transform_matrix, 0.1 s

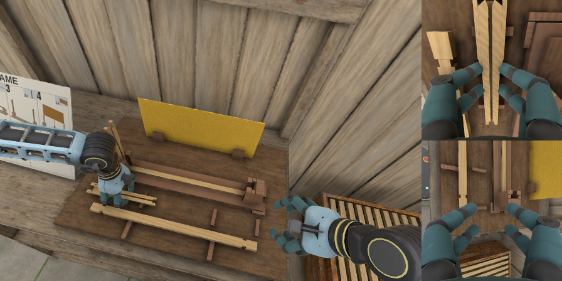R 393 -316 202, 38 43 -82, 91 1 42, 40, tips 19 -28 131, 19 28 131, -19 28 131, -19 -28 131. L 424 120 38, 0 0 -100, 100 1 0, 18, tips 19 16 130, 19 -18 131, -19 -18 131, -19 16 131. Base. Camera 189 -160 679, 62 8 -78, 22 -97 7
right matrix: -0.188 0.907 0.376 0.393 0.904 0.011 0.427 -0.316 0.384 0.420 -0.822 0.202; gripper: 0.040; thumb: 0.019 -0.028 0.131; index: 0.019 0.028 0.131; middle: -0.019 0.028 0.131; ring: -0.019 -0.028 0.131
left matrix: -0.011 1.000 -0.003 0.424 1.000 0.011 0.004 0.120 0.004 -0.003 -1.000 0.038; gripper: 0.018; thumb: 0.019 0.016 0.130; index: 0.019 -0.018 0.131; middle: -0.019 -0.018 0.131; ring: -0.019 0.016 0.131
base: 0.000 0.000 0.000

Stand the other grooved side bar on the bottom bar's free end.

right thumb: 0.019 -0.029 0.131
left matrix: -0.015 1.000 -0.011 0.424 1.000 0.015 0.000 0.118 0.000 -0.011 -1.000 0.048; gripper: 0.003; thumb: 0.019 -0.003 0.121; index: 0.019 0.012 0.115; middle: -0.019 0.013 0.114; ring: -0.019 -0.013 0.114
